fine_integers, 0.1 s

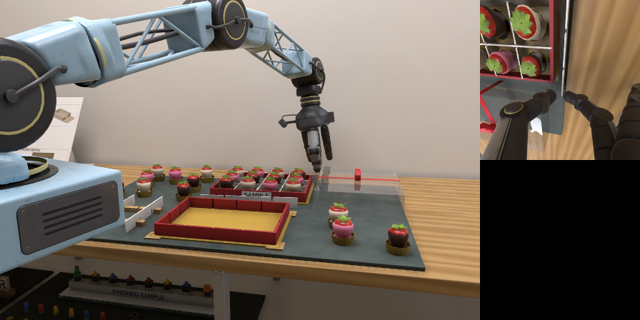R 972 -63 69, -9 -18 -98, 94 32 -14, 12, tips 0 -19 175, 30 125 157, 0 17 178, -30 125 157. Camera -206 -567 353, 81 54 -21, 55 -83 -2
97199,-6268,6887,17914,25189,-3069,1200,0,-1874,17544,3034,12473,15701,0,1655,17776,-3034,12471,15703

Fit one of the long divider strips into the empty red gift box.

97317,-6361,6535,18084,25028,-3166,1251,0,-1913,17558,3034,12389,15775,0,1667,17759,-3034,12389,15775
